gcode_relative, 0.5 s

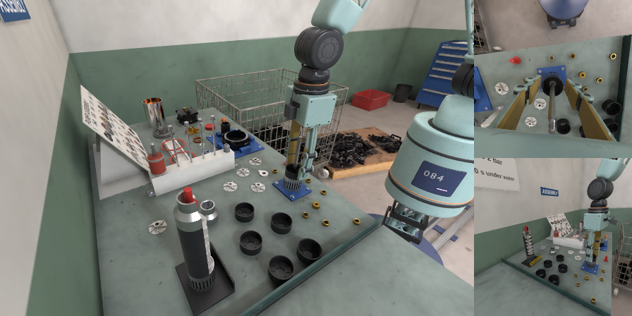R 545 -384 95, 0 0 -100, 57 82 0, 67. Base. Camera 1116 -163 508, -64 -53 -55, -63 78 -1

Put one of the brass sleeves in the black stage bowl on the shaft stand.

G91 G1 X0.1 Y-0.1 Z90.1 A0.0 B0.0 C0.0 S30.0
